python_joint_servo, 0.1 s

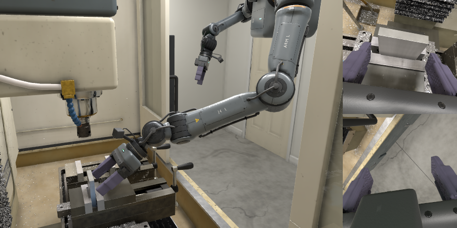R joints 94 97 -124 135 -45 -11 129, 302 -321 1231, 24 34 -91, -13 -92 -37, 94. L joints 7 27 -17 69 14 -30 -139, 596 474 1062, 72 38 -58, 46 -89 0, 85. Torso joints 772. Base. Camera 338 1148 1465, 7 -96 -28, -100 -8 0
right.servo_j([1.648, 1.686, -2.163, 2.357, -0.790, -0.192, 2.244])
right.gripper.move(0.094)
left.servo_j([0.130, 0.467, -0.288, 1.204, 0.252, -0.520, -2.429])
left.gripper.move(0.085)
torso.move(0.772)
base.move(0.000, 0.000, 0.000)

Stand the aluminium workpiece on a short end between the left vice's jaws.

right.servo_j([1.648, 1.686, -2.163, 2.357, -0.790, -0.193, 2.244])
left.servo_j([0.012, 0.509, -0.281, 1.408, 0.299, -0.615, -2.433])
